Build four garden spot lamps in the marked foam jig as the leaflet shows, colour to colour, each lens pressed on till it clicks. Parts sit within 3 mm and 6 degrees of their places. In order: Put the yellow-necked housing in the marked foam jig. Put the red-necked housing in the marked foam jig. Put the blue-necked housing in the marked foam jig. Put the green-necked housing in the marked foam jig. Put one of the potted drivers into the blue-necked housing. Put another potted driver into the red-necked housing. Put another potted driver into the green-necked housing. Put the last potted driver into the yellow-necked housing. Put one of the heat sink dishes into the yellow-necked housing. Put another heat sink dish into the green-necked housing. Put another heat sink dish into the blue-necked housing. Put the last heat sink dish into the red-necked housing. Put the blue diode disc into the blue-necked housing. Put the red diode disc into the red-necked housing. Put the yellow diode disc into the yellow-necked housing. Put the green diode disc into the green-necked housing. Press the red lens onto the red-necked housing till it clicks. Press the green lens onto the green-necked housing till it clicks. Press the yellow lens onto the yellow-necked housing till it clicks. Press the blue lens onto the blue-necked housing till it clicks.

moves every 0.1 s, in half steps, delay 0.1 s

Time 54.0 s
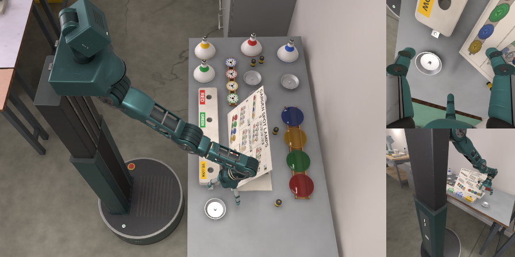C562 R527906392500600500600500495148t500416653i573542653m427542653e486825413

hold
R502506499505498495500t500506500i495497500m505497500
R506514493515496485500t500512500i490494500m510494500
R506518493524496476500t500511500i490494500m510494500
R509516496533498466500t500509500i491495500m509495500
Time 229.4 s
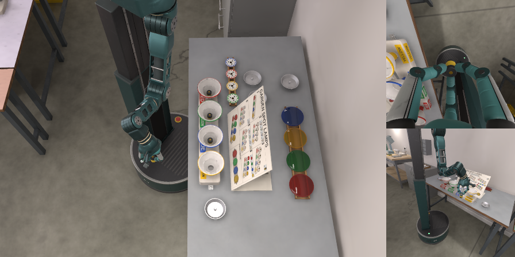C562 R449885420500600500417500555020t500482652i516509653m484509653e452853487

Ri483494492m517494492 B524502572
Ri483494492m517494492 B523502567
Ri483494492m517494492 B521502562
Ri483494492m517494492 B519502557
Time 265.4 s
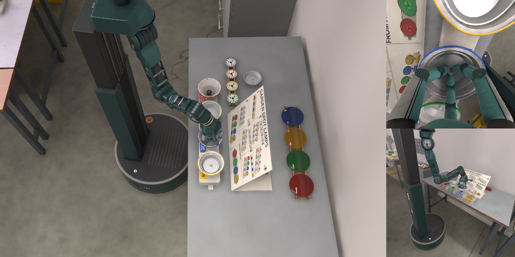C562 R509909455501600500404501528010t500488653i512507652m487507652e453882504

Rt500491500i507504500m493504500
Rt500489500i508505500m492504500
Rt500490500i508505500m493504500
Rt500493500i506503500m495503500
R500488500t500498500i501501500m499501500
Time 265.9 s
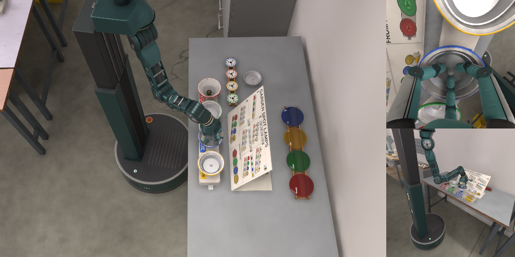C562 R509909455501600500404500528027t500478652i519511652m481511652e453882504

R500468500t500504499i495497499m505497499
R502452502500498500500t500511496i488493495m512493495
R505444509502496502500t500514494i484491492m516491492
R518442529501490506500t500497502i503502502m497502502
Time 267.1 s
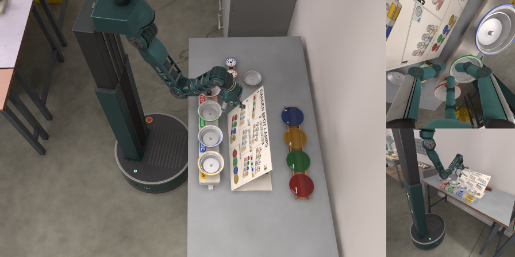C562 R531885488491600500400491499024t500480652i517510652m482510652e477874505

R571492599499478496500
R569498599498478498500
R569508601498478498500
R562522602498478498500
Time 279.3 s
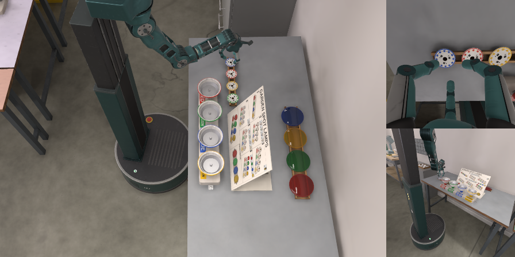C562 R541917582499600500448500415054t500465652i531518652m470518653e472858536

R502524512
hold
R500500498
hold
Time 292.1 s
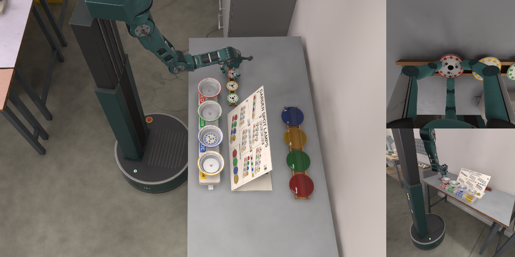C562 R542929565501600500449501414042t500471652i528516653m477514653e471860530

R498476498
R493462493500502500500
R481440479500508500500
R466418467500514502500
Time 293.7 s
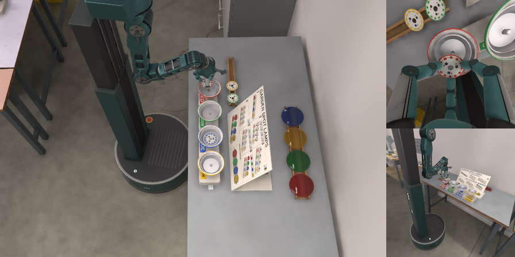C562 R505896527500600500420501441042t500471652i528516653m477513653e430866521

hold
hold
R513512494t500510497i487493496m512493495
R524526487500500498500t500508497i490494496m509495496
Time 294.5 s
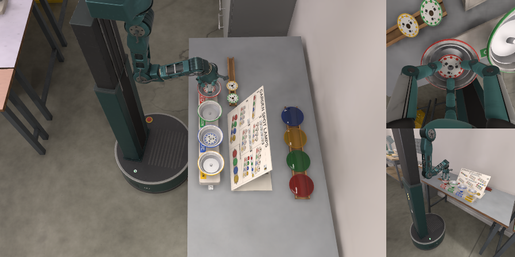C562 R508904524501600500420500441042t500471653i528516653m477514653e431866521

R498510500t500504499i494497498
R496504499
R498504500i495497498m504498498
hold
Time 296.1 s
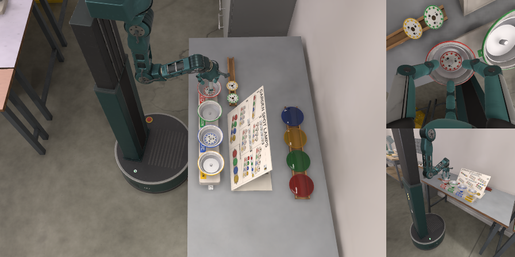C562 R509898524502600499420501441054t500465652i530518653m469518653e434866521

hold
R500500500
hold
R504500503
R524494517500496500500
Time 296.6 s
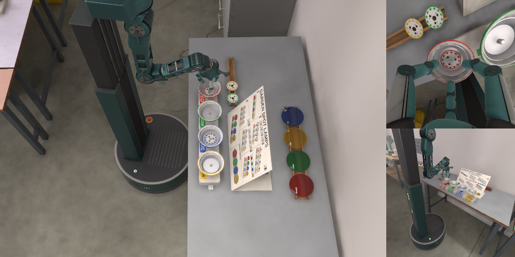C562 R509896524502600499420501441054t500465652i530518653m469518653e435866520

R548488535502488502500
R573492555504482503500
R591506569504476503500
R594538566502472502500
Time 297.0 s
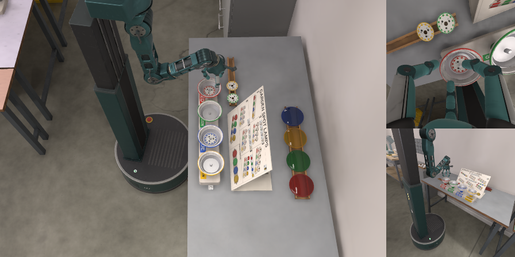C562 R519894531501600500425501434054t500465652i530518653m469518653e446866520

R586570552502470500500
R568594536500472498500
R550600521498474498500
R529584510501480496500
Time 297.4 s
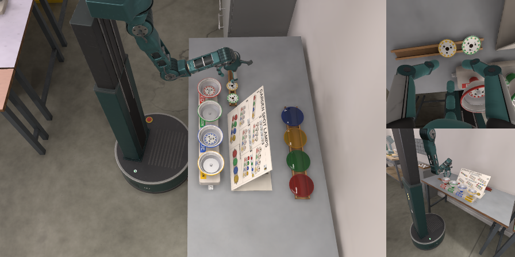C562 R538908543498600500440499420054t500464652i530518653m469518653e463863522

R514560504501488496500
R504532499
R500510500
hold
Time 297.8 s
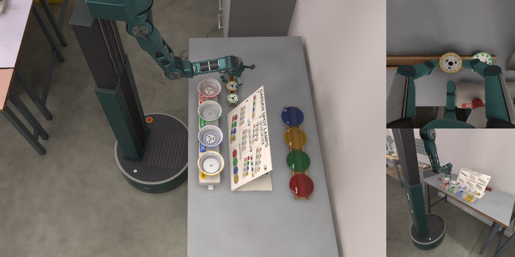C562 R542921545499600500449500414054t500464652i530518653m469518653e467861523

hold
R498520498
R498538500500498500500
R498538500
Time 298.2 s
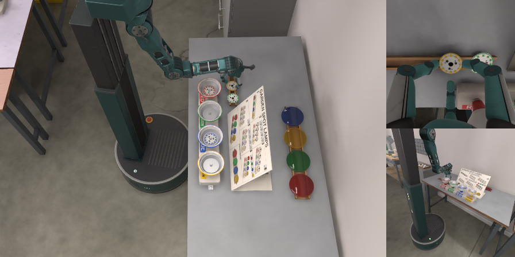C562 R542923545500600500449500414054t500464652i530518653m469518653e467861523

R500528500
R500516500
hold
hold
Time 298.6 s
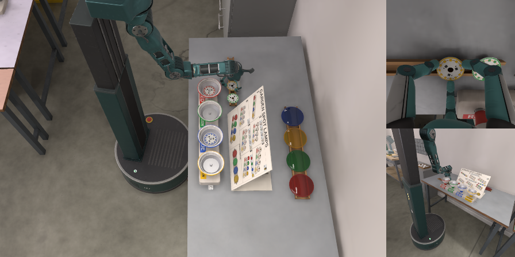C562 R541929545500600500450500414054t500465652i530517652m469518653e468861523

Rt500503500i498499500m503498500
Rt500505500i496498500m505497500
hold
Rt500505500i496498500m505497500
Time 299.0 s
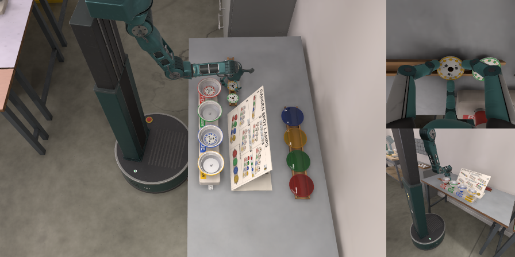C562 R542929545500600500450500414050t500467652i529517652m471517653e468861523

Rt500505500i496498500m500500499
Rt500505500
Rt500505500i501500500m499500500
Rt500502499i497498499m504498499
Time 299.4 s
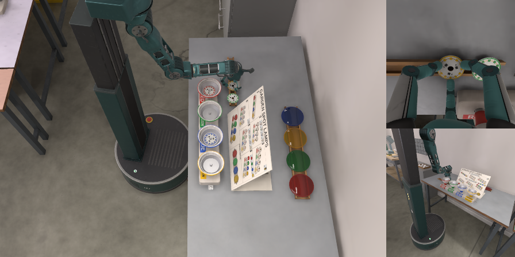C562 R542929545501600500450500414044t500472653i528516653m473516652e468861523

Rt500506498i491495497m509495498
Rt500509496i486492495m513492495
hold
R498498500
R498490500
R501474496
R501458490502502502500
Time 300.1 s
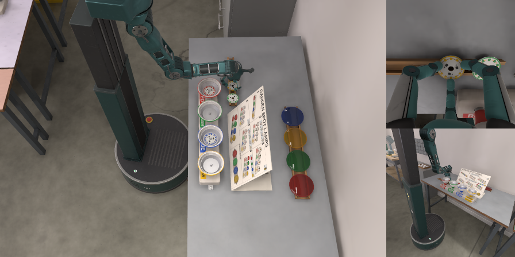C562 R541928545500600500450500414043t500472652i528516653m474515652e467861523

R507430477504502503500
R512404461506502503500
R511392447506502501500
R511392437504500499500
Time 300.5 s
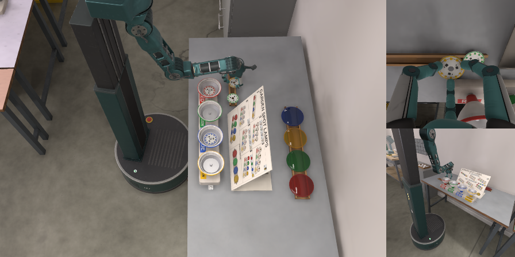C562 R543913540499600503448502414043t500472652i528516653m474515652e468861521

R509398424
R508406412502500502500
R512426399501504504500
R516444387503508508500
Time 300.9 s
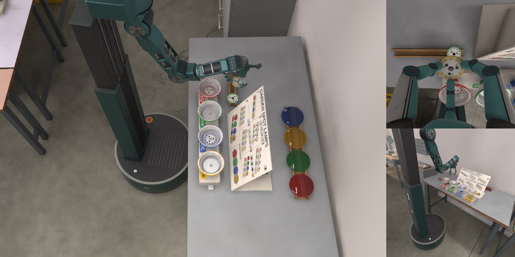C562 R545891524500600505448504414043t500472652i528516653m474515652e475858515

R513462377503510510500
R510476374503510510500
R498488372501512510500
R485498375499512510500
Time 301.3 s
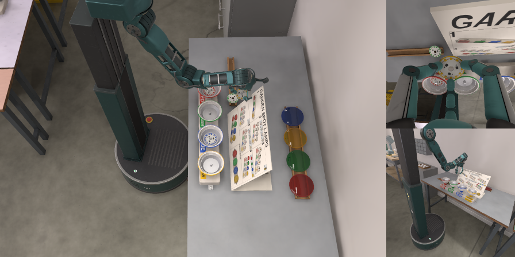C562 R547882498494599508442503418043t500472652i528516653m474515652e484851502

R471512379495510507500
R460522383494512503500
R449532388494516503500
R442538395494518501500
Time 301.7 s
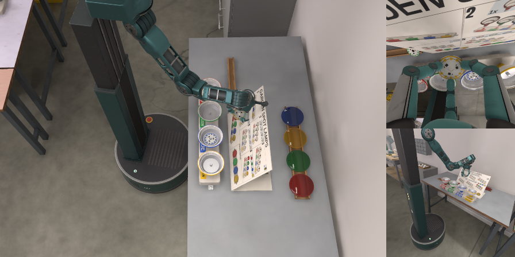C562 R541884471489599507435498424043t500472652i528516653m474515652e484846489

R433538400494522499500
R427532401494526497500
R421522402495528495500
R416512405493530493500
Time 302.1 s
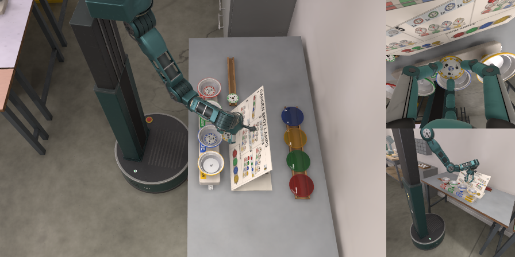C562 R527892448491599505423496436043t500472652i528516653m474515652e475848481

R416506411491532491500
R420506420491532491500
R441514445495526493500
R466520469497518495500
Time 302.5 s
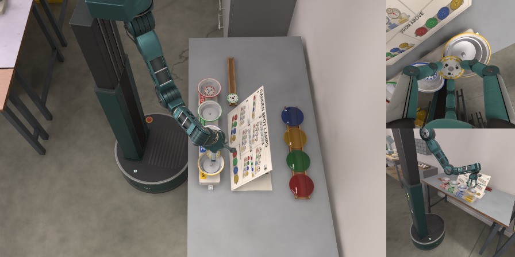C562 R509894428498600502410499456043t500472652i528516653m474515652e463850476

R488516488496508499500
hold
hold
hold
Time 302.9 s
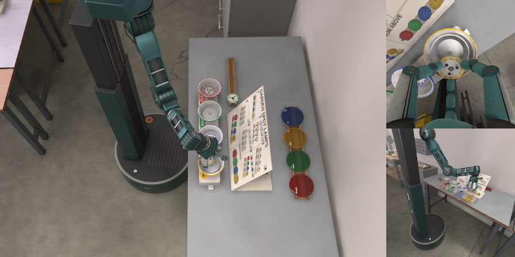C562 R504897424500600500407500464043t500472652i528516653m474515652e460851476

R513510492t500508497i487493496m511493496
R527524484498500500500t500507498i490494497m509495497
R522534487t500505498i491495497m507496497
R511538493t500504498i493496497m506496498
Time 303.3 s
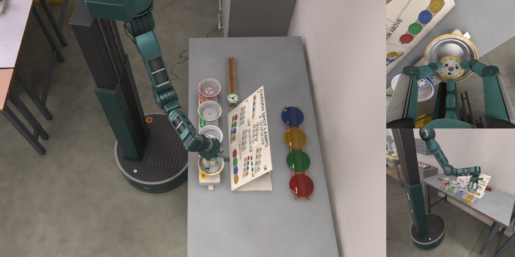C562 R507900422500600499407500464043t500472652i528516653m474515652e462850475

R504532499t500504499i493496498
R500520500t500503499i494497498m505497499
R496510499
R496504499i495497498m504498499
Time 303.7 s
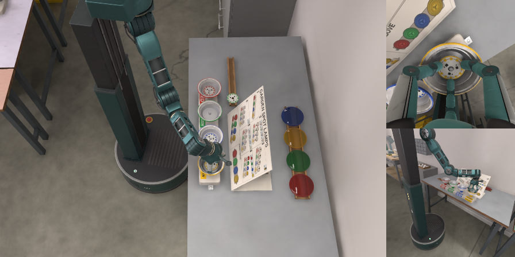C562 R509907421500600499407499464043t500472652i528516653m474515652e462849474

Rt500503499
R500502500
hold
Rt500502499
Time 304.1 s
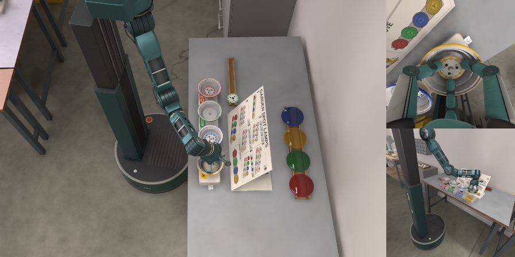C562 R508907421500600499407499464043t500472652i528516653m474515653e462849474

Ri496498499m503498499
Rt500500499i497498499m501499499
R502502500498500498500t500496500i501500499m498501499
R502498498t500493501i503502500m495503500
R502494498
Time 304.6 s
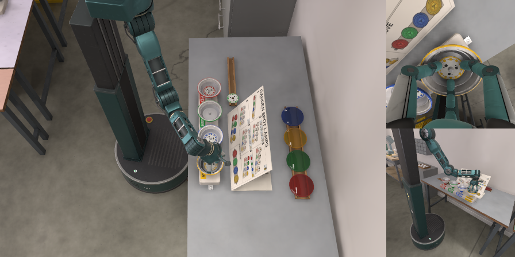C562 R508907421500600498407500464045t500470652i527516652m473515652e462849475

R502484498m496502500
R502474500
R502464500
R500462500m501500500
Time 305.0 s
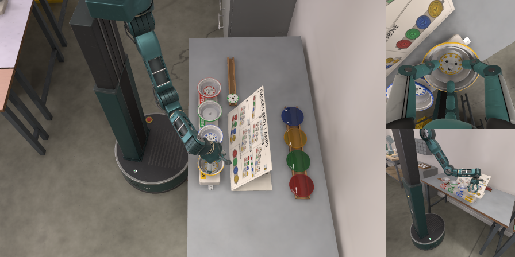C562 R508903421501600498407500464054t500465653i530517652m469518652e462849474

R500466500
R500474500
R500486500
R500496500
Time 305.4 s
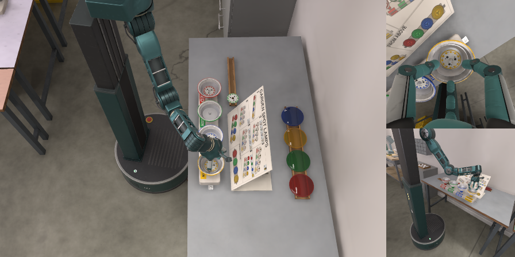C562 R509896421501600498407500464053t500465653i530518653m470517652e462849474

hold
hold
R509494523498492500500
R517486553498482498500
R525484582497474495500
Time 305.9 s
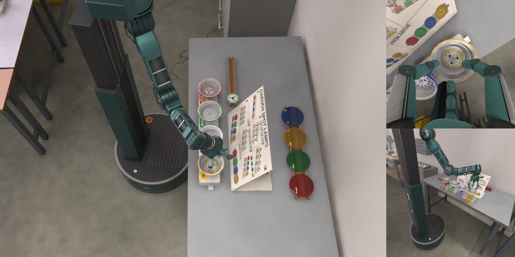C562 R510895424501600497408500460053t500465653i530518653m470517652e463849475

R532484603493466495500
R534488616493462495500
R534492620495462495500
R532496620495462493500
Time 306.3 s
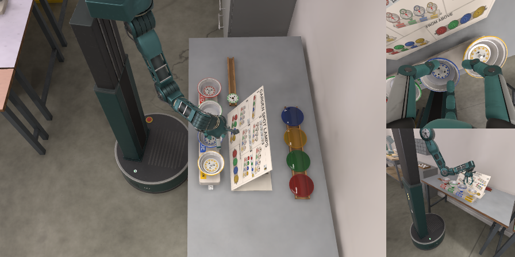C562 R517892447506600493422501438053t500465653i530518653m470517652e462856488

R532498618495460493500
R530500617495460495500
R528500619495462495500
R525500621495462495500
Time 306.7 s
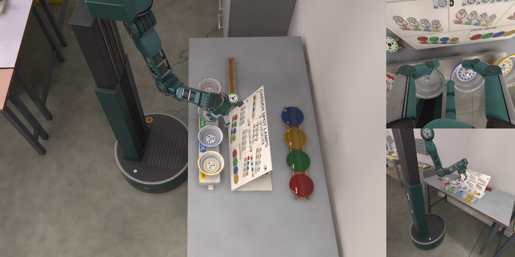C562 R524891473513599491444500417053t500465653i530518653m470517652e461861501

R523502620495462493500
R524508618495462495500
R530514615498460500500
R544526607503456508500
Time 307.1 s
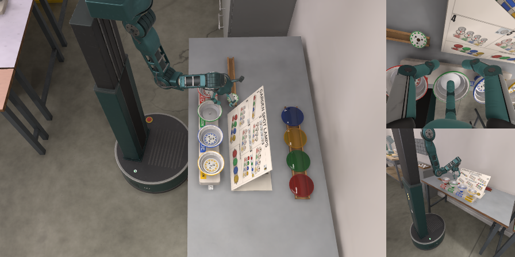C562 R529892500519598490470496405053t500465653i530518653m470517652e458863511

R555540599506454517500
R557552583507454523500
R551560566507452525500
R528576542505452519500
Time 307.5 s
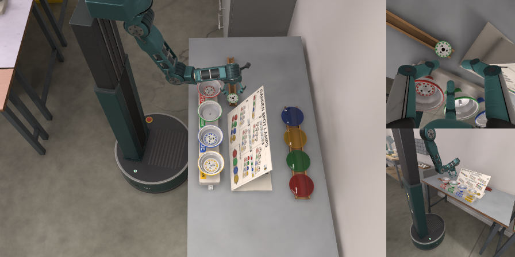C562 R540902520507600498505498400053t500465653i530518653m470517652e471860514

R507590521503452510500
R497578508500466502500
R495554503500482500500
R498528500500492500500
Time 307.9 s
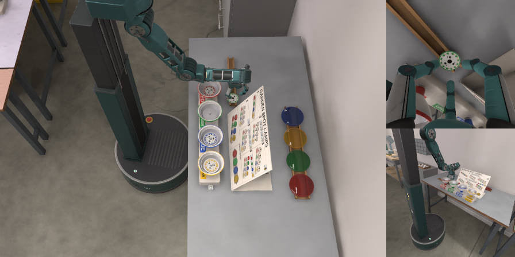C562 R542919525499600500534500406053t500465653i530518653m470517652e483854515

hold
hold
hold
R496520501500500498500
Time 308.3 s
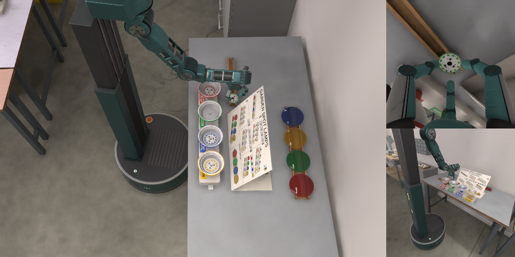C562 R542921525499600500537500407053t500465653i530518653m470517652e484853515

R495538503
R496540501
R500530500
R500516500
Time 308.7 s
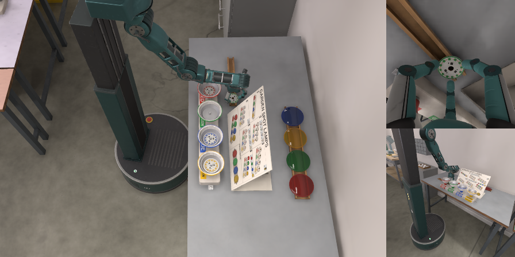C562 R541928525500600500537500407053t500465653i530518653m470517652e484853515

hold
Rt500499500
R500504500500500500500
Rt500503500i497499500m502499500
Rt500505500i496497500m504498500
hold
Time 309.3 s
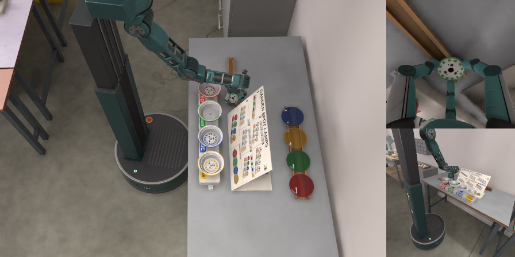C562 R541929525500600500537500407053t500465652i530517653m470517652e485853515

Rt500505500i496497500m504498500
Rt500505500i495497500m504498500
Rt500505500m499500500
Rt500505500i499499500
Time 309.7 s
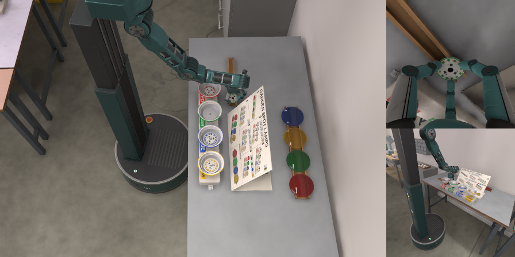C562 R541929525500600500537500407045t500471653i527515653m472516652e485853515

Rt500505500
Rt500504499i494497498m505497499
Rt500507497i489494496m510494497
R500504498t500510495i485491494m514492495
R500498498t500510496
R498490498
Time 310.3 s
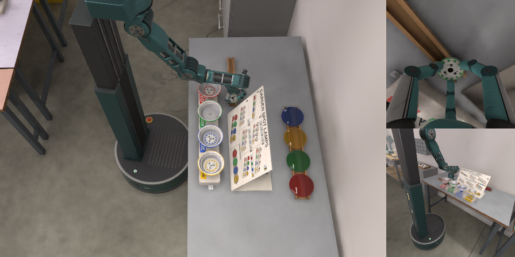C562 R541929525500600500537500407043t500474652i526515653m471517652e484853515

R500474498500504500500
R503456496500510500500
R502428486500524498500
R499402476499538496500
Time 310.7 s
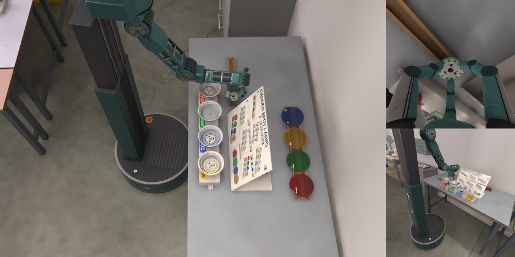C562 R542922524500600500531500405043t500474652i526515653m471517652e482854515

R486392468499550496500
R469398459499558496500
R452420451500562498500
R439444445502564500500
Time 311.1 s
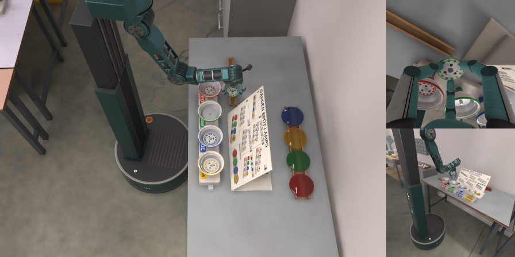C562 R538899516504600498493499400043t500474652i526515653m471517652e473859513

R427466441502564500500
R420482438502564502500
R418494440502564502500
R417500446502562502500
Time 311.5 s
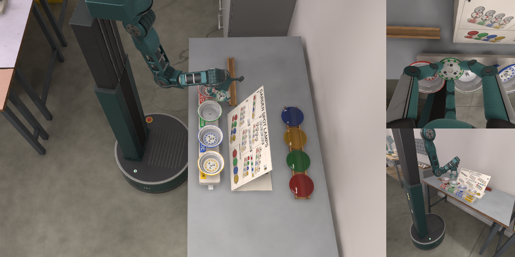C562 R521893503503600499447500416043t500474652i526515653m471517652e458864513

R424508453501560504500
R435516461501556504500
R459522474502540502500
R480522485502524502500
